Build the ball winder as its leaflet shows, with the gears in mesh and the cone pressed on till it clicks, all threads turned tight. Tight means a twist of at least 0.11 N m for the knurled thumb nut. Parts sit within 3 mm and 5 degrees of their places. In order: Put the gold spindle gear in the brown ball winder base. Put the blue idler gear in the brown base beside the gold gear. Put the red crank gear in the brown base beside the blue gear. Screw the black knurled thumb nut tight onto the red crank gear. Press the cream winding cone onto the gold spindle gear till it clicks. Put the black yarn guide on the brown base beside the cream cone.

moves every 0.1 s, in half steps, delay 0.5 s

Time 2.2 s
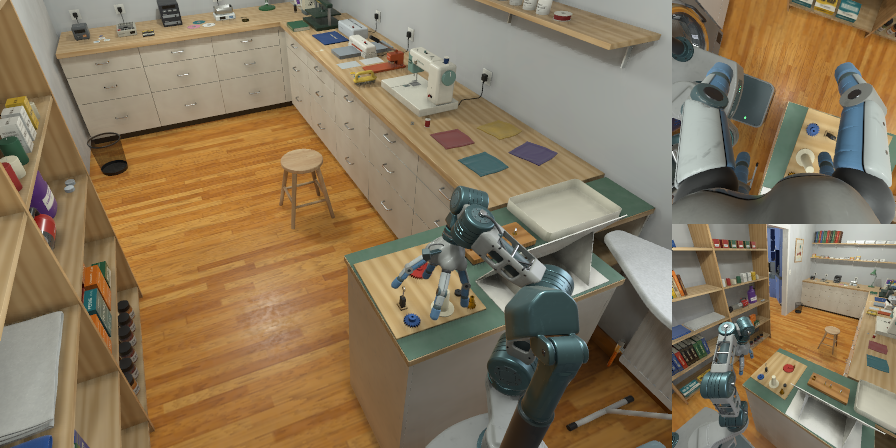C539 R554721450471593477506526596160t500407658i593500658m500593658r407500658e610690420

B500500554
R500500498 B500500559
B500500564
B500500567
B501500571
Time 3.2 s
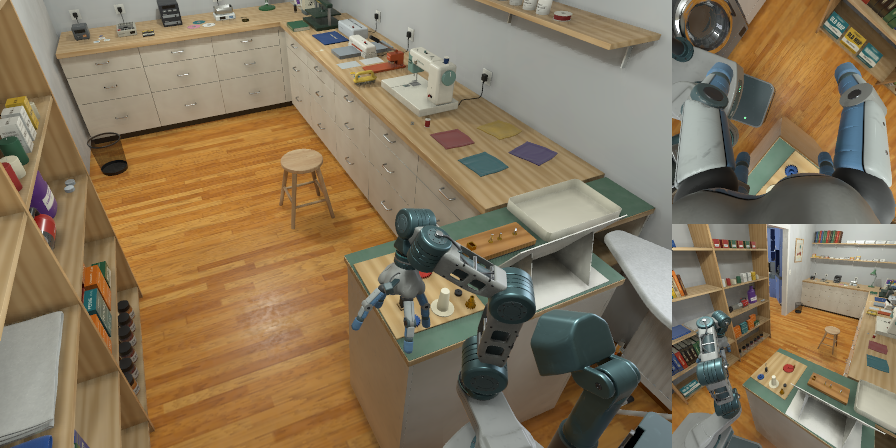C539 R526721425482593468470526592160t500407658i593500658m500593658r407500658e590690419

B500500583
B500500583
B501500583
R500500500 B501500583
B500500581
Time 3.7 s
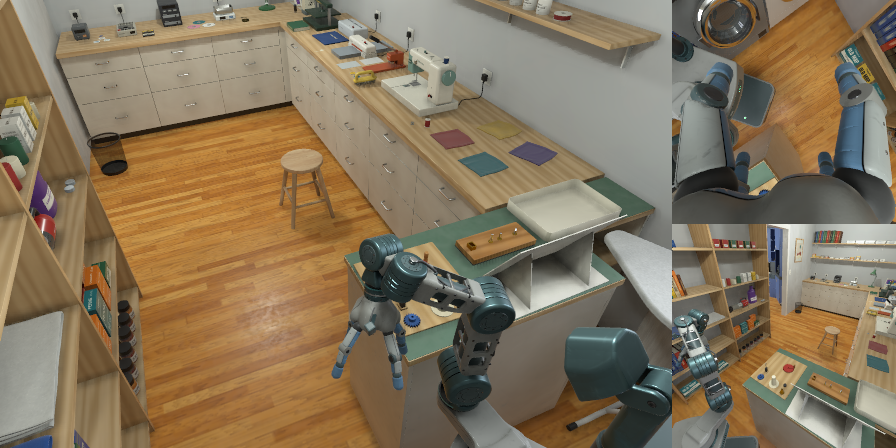C539 R511721399492593464443526578160t500407658i593500658m500593658r407500658e575690412

B500500579
B501500576
B501500574
B500500571
B500500567
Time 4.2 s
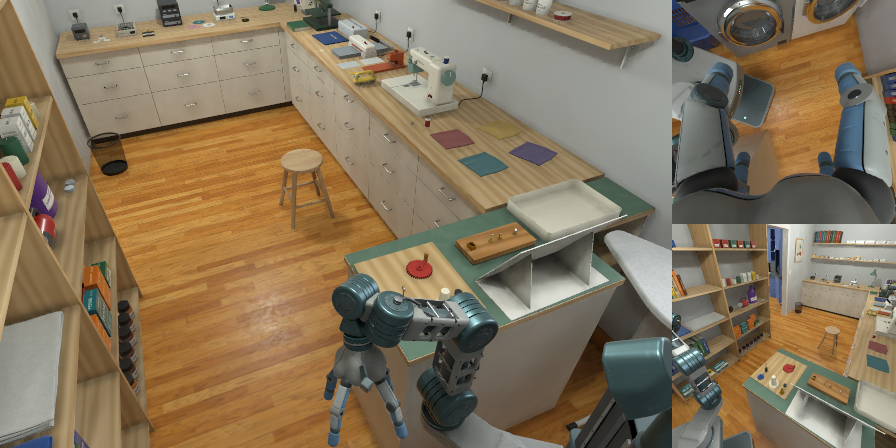C539 R506721368504593463422526556160t500407658i593500658m500593658r407500658e562690401

B500500562
B500500557
B501500553
B501500548
B500500542
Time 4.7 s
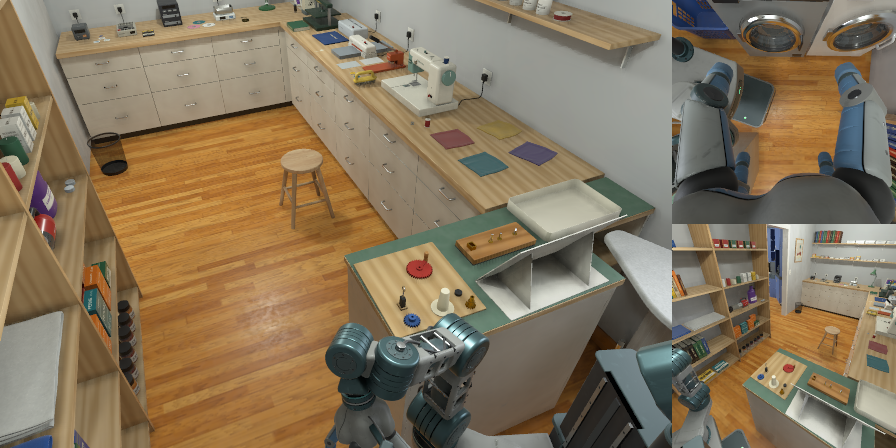C539 R510721340515593466409526532160t500407658i593500658m500593658r407500658e554690388

B500500536
R500498502 B500500530
B500500524
B500500518
R500500502 B500500511
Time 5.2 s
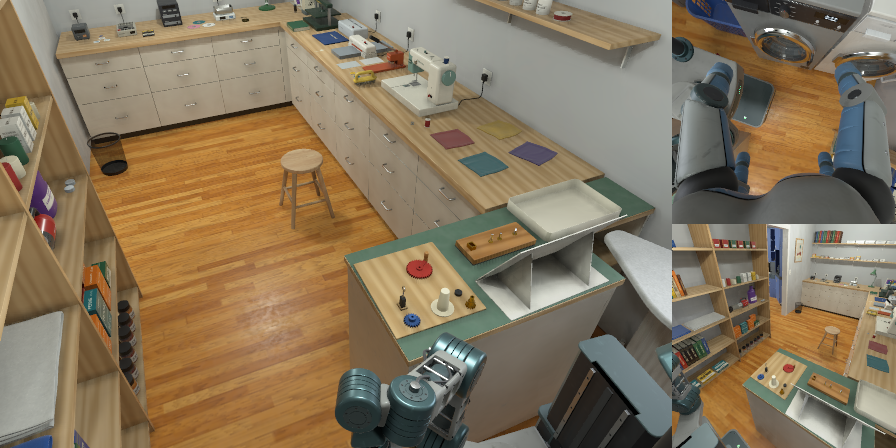C539 R517721321521593470404526512160t500407658i593500658m500593658r407500658e550690376

B500500505
B502500498
B507500491
B513500483
B518500476
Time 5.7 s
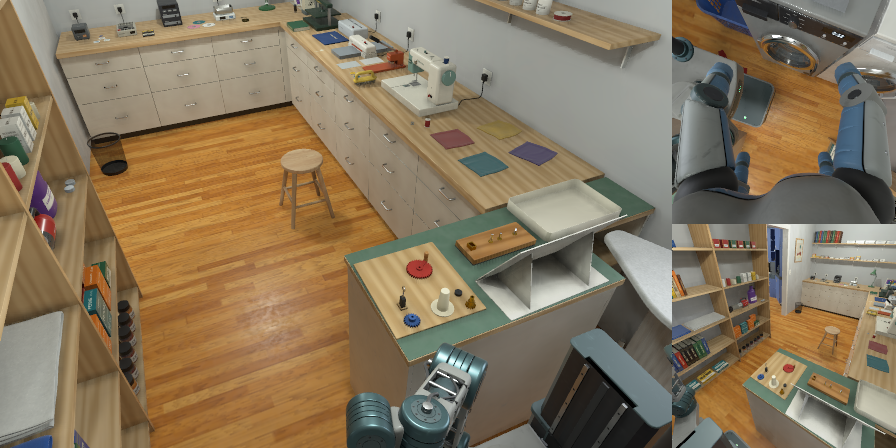C539 R522721314524593472403526503160t500407658i593500658m500593658r407500658e550690371

B523499470
B529499463
B534499458
B539498453
R498500502 B543498446
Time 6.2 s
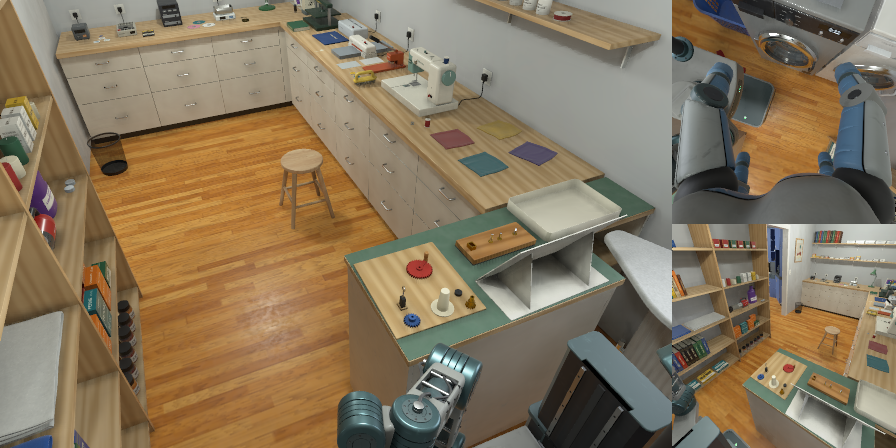C539 R517721315523593471404526506160t500407658i593500658m500593658r407500658e547690370

B547497442
B551497437
B555497433
B558496430
B560496425
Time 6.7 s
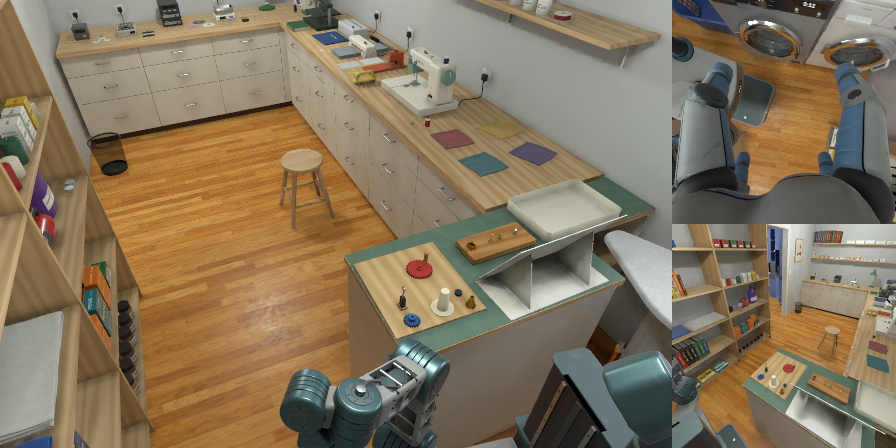C539 R492721324518593468406526521160t500407658i593500658m500593658r407500658e532690374

B562495424
B564495422
B565495421
B565495420
B566495419
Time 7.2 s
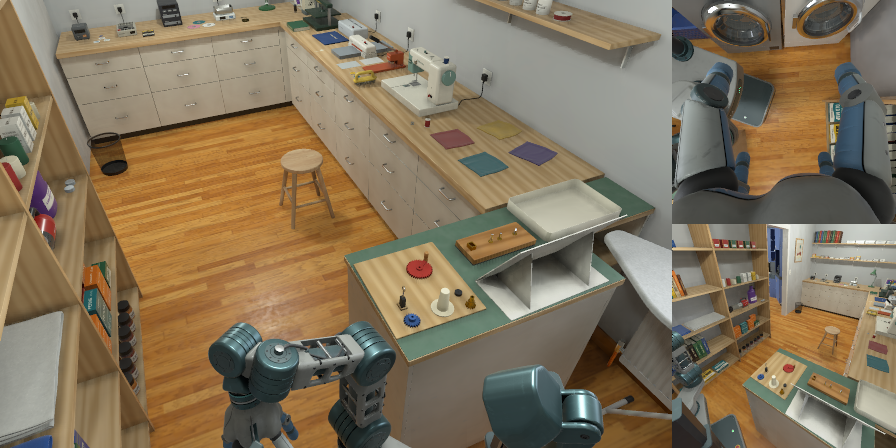C539 R455721347509593464414526545160t500407658i593500658m500593658r407500658e507690384

B566495420
B565495421
B563495422
B562495424
B560495427
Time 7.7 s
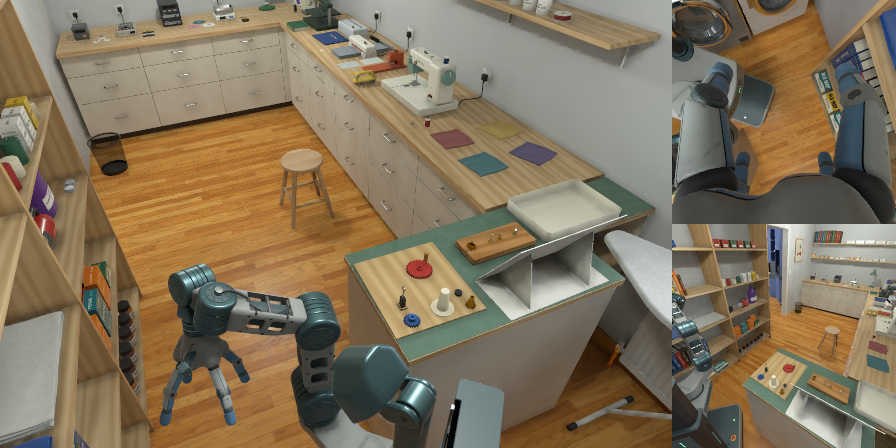C539 R421721386498593463432526569160t500407658i593500658m500593658r407500658e482690405

B557495431
B554496435
B551496440
B547496444
B542497449
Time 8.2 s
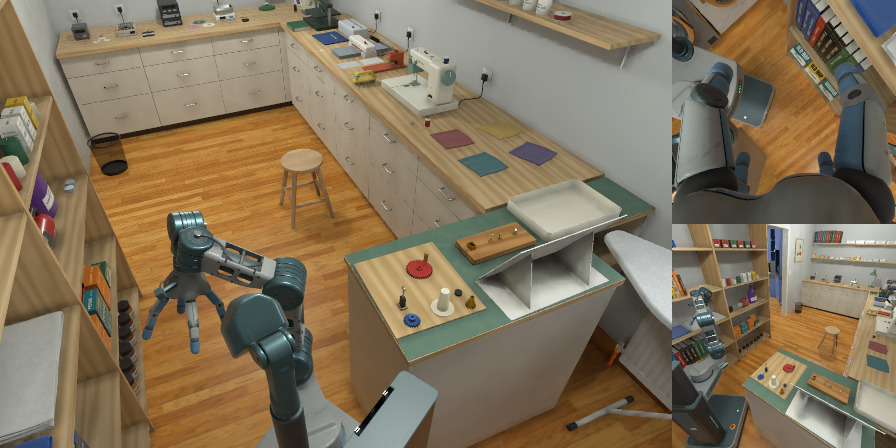C539 R400721433487593465457526586160t500407658i593500658m500593658r407500658e464690433

B538497456
B533498462
B528498469
R500500496 B523498476
B517499483
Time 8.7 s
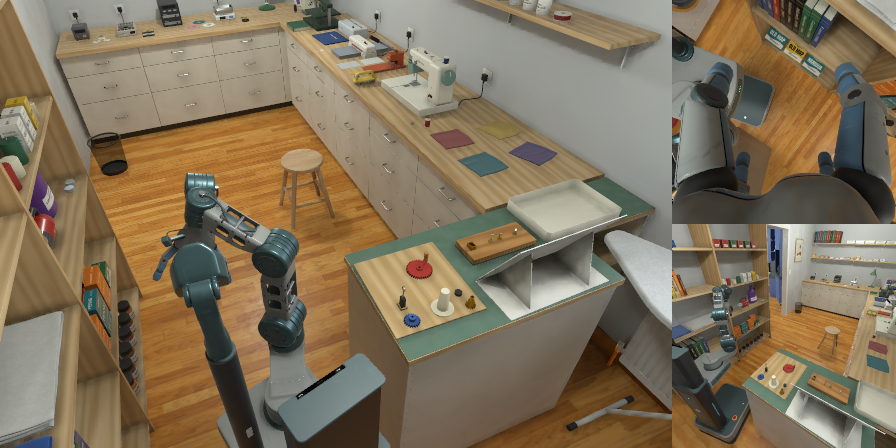C539 R395721475479593470480526594160t500407658i593500658m500593658r407500658e457690459

B512499490
B507499494
hold
B504499499
B509499497
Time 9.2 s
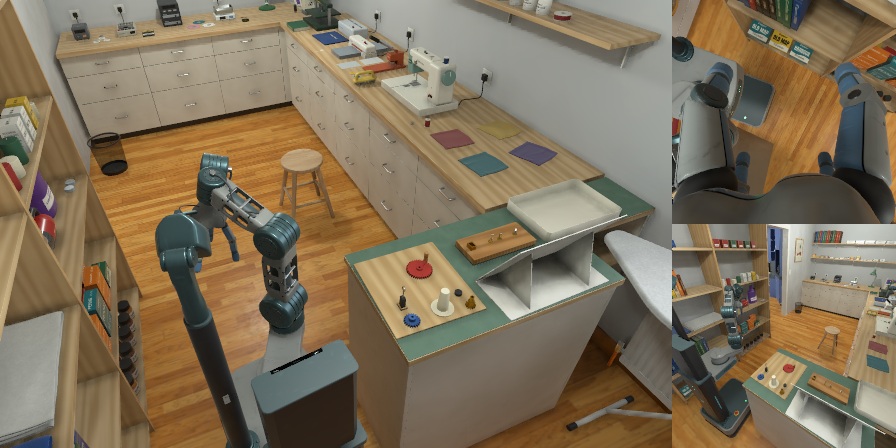C539 R397721498474593473493526596160t500407658i593500658m500593658r407500658e456690475

B515499497
B520499499
B526499500
B531499502
B536500503
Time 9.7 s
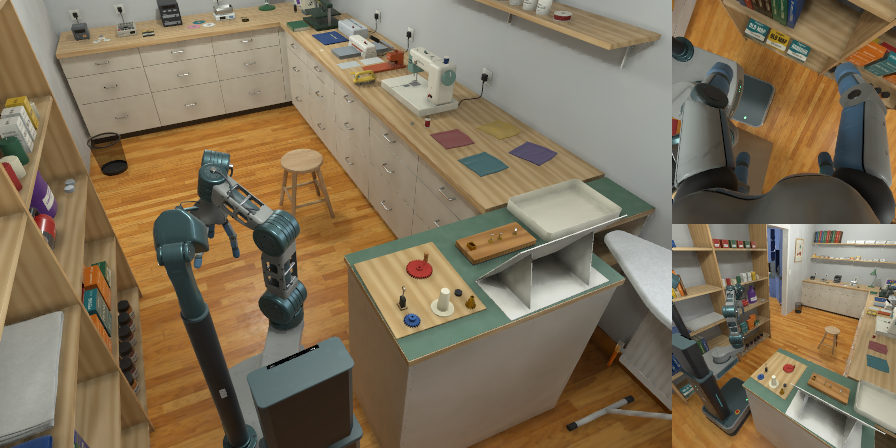C539 R396721502474593474495526596160t500407658i593500658m500593658r407500658e455690479

B540500503
B545500501
B549501500
B553501499
R498500500 B556501495
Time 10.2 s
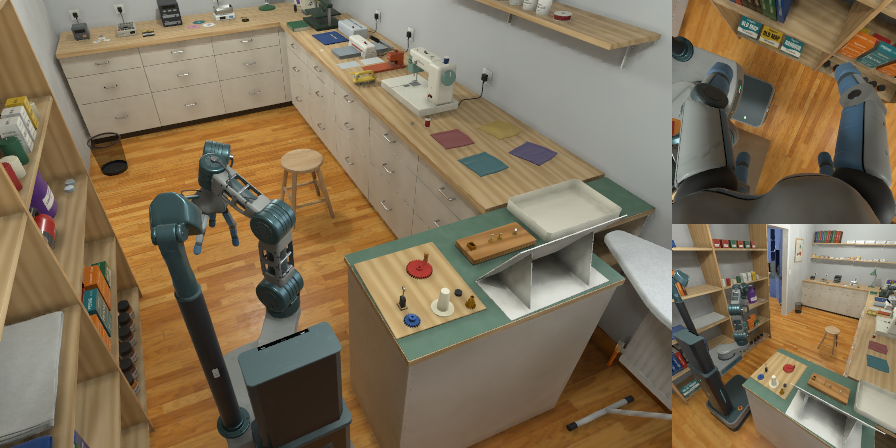C539 R393721517473593475498526597160t500407658i593500658m500593658r407500658e452690490

B559501493
B563501493
B566501491
B567501489
B569501487
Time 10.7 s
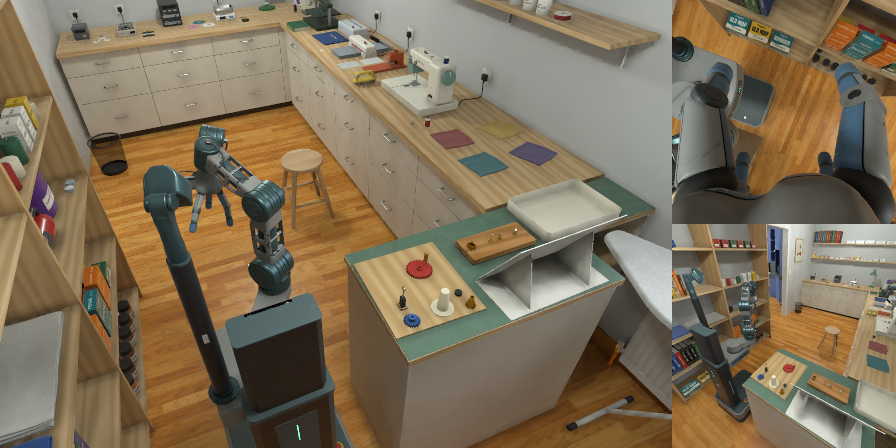C539 R384721543472593475500526597160t500407658i593500658m500593658r407500658e443690514

B570500486
B571500485
B572500486
B573500486
B572500485
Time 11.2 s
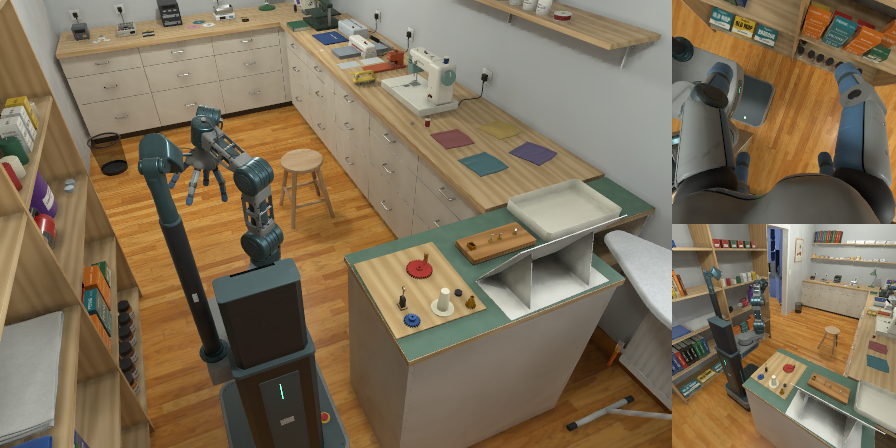C539 R374721578472593476504526597160t500407658i593500658m500593658r407500658e431690547

B571500485
B570500485
B569499486
B567499486
B564500488
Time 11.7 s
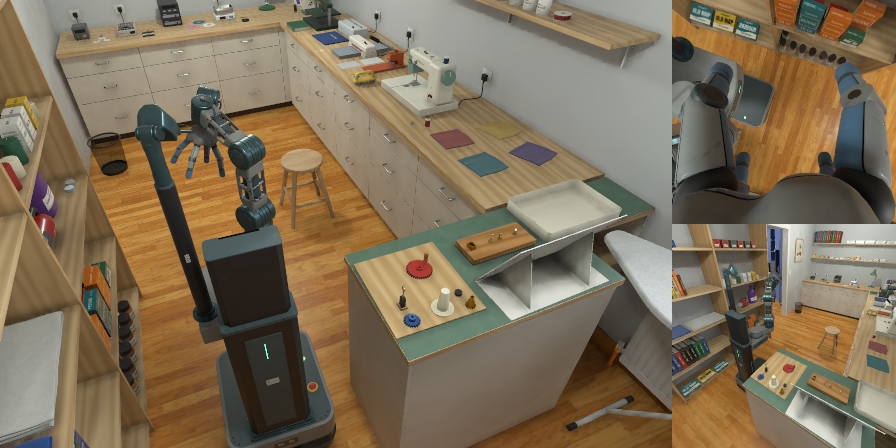C539 R365721619470593478509526596160t500407658i593500658m500593658r407500658e421690584

B562500490
B559500488
B556499488
B552499490
B548500492
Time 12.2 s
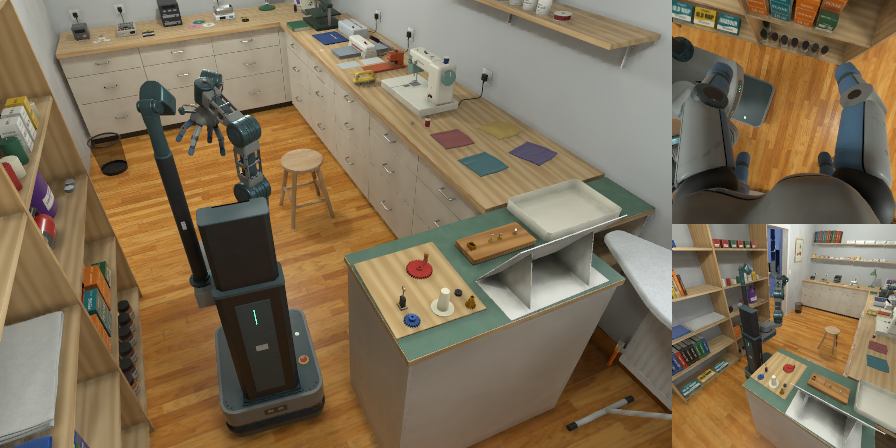C539 R358721659469593479514526596160t500407658i593500658m500593658r407500658e412690621

B543500494
B539500492
B535500492
B530500494
B524500495
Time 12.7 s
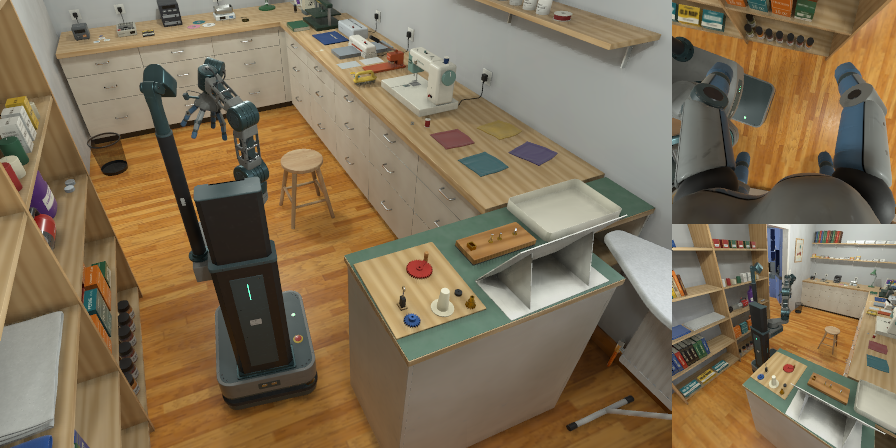C539 R355721691468593480518526595160t500407658i593500658m500593658r407500658e407690652

B519500496
B514500498
B509500499
hold
hold
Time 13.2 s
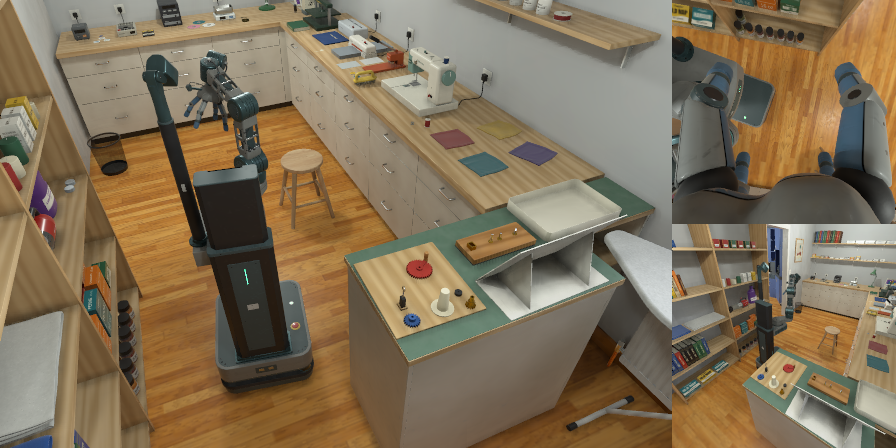C539 R353721711468593481520526594160t500407658i593500658m500593658r407500658e404690672

hold
hold
hold
hold
B500500500
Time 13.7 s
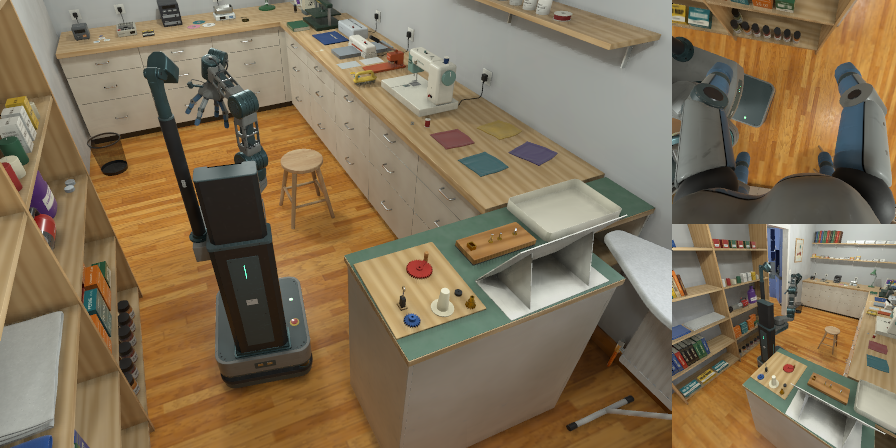C539 R352721717468593481521526594160t500407658i593500658m500593658r407500658e403690679

B501500498
B503500494
B505500490
B507500485
B509500482
B510500478
B512500475
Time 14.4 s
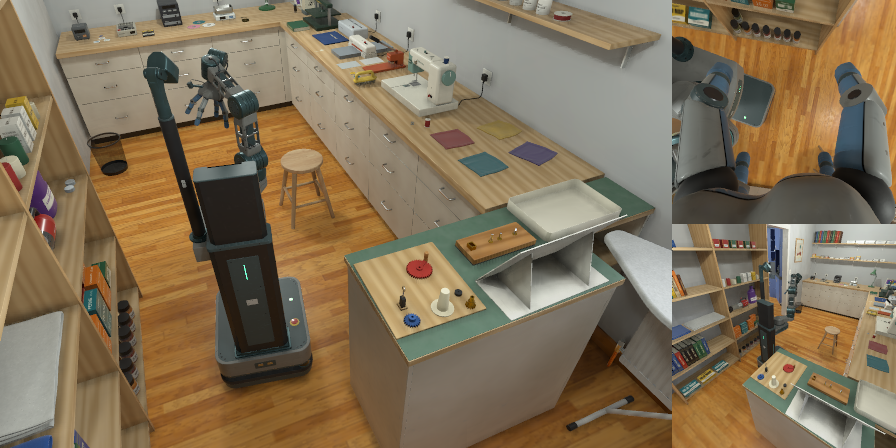C539 R352721717468593481521526594160t500407658i593500658m500593658r407500658e403690679

B514500471
B516499467
R502500500 B518499463
R502500500 B520499461
B522499458
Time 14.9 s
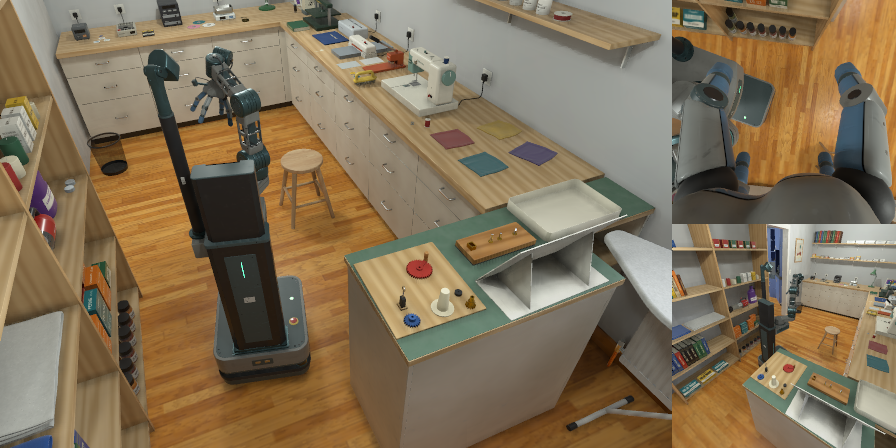C539 R357721723467593483526526593160t500407658i593500658m500593658r407500658e405690682

B524499454
B525499451
B526499448
B528498444
R502500500 B529498441
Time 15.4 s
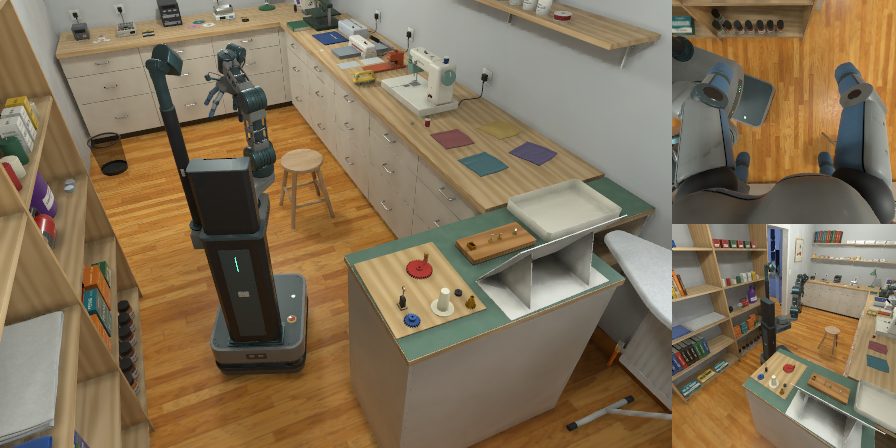C539 R369721736465593488538526589160t500407658i593500658m500593658r407500658e412690689

B531498440
B532498438
B533498434
B535498432
B536497430
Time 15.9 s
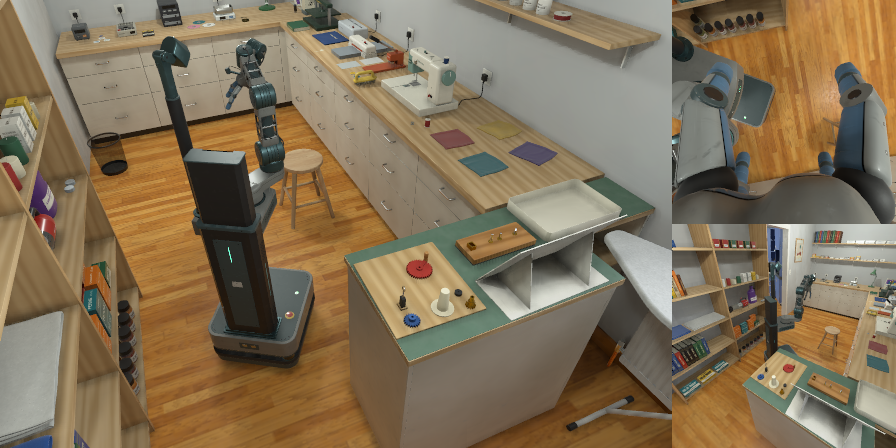C539 R389721752463593495555526580160t500407658i593500658m500593658r407500658e422690698

B537497427
B538497426
B539497425
B539497423
B540497421
